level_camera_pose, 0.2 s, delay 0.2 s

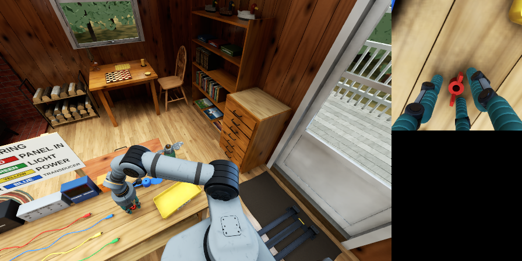R -351 910 337, 0 100 0, 99 1 12, 43. Camera 925, 0 69 73, 100 0 0
R412727334500600500599501512043

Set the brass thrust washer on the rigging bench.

R412725334500600500599500512044
